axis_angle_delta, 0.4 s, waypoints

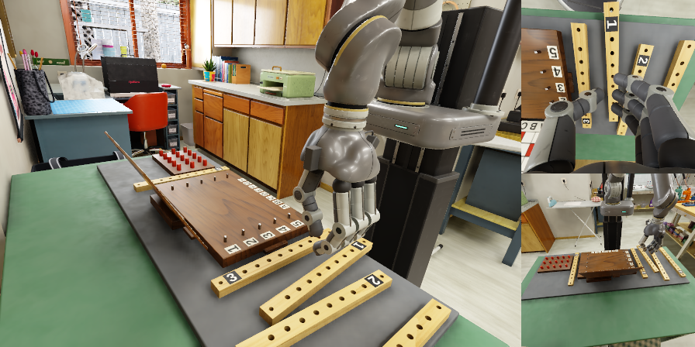R 515 236 105, 0 0 -100, -14 99 0, 13, tips 0 -19 175, 30 17 178, 0 17 178, -30 17 178. Camera 817 528 362, -47 -80 -37, -87 49 6

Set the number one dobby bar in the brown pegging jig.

position: -0.8 1.4 -4.7; rotation: 0.01 0.01 1.00 4.9; thumb: 0.0 0.0 0.0; index: 0.0 0.0 0.0; middle: 0.0 0.0 0.0; ring: 0.0 0.0 0.0
